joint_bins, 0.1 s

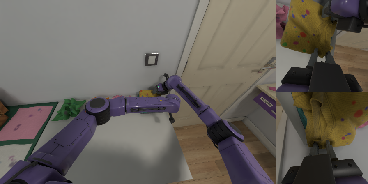R joints 64 19 121 59 -89 -75 -148, 699 -76 878, 34 42 -84, -36 88 30, 28. L joints 80 -5 85 71 -99 -100 124, 561 -104 876, 51 10 -86, 22 -98 1, 28. Torso joints 737. Base. Head 6 46. Camera 130 8 1454, 69 7 -72, 10 -100 0

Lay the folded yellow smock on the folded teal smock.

128 129 128 128 129 128 127 75 128 127 128 127 127 132 126 77 128 128 128 128 128 128
